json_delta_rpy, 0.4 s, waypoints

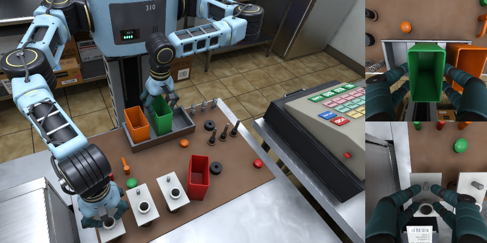R 625 -287 117, 0 0 -100, 1 100 0, 15, tips 19 -16 130, 19 16 130, -19 20 131, -19 -20 131. L 364 -31 149, 0 1 -100, -1 -100 -1, 50, tips 19 33 130, 19 -33 131, -19 -33 131, -19 33 131. Base. Camera 862 -257 703, -55 36 -75, 46 88 9

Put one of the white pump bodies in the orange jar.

{"right": {"position": {"x": 0.4, "y": -0.2, "z": -1.3}, "grip": 0.00, "thumb": {"thumb_x": 0.0, "thumb_y": 14.0, "thumb_z": -6.6}, "index": {"index_x": 0.0, "index_y": -22.7, "index_z": -10.8}, "middle": {"middle_x": 0.0, "middle_y": -29.1, "middle_z": -14.6}, "ring": {"ring_x": 0.0, "ring_y": 30.6, "ring_z": -15.6}}, "left": {"position": {"x": 0.4, "y": 0.0, "z": -22.5}, "rotation": {"roll": -0.1, "pitch": 0.0, "yaw": 0.0}, "grip": 0.31, "thumb": {"thumb_x": 0.0, "thumb_y": -17.1, "thumb_z": -3.9}, "index": {"index_x": 0.0, "index_y": 28.0, "index_z": -8.0}, "middle": {"middle_x": 0.0, "middle_y": 28.0, "middle_z": -8.0}, "ring": {"ring_x": 0.0, "ring_y": -28.1, "ring_z": -8.0}}, "base": {"forward": 0.0, "left": -0.1, "turn_left": 0.0}}
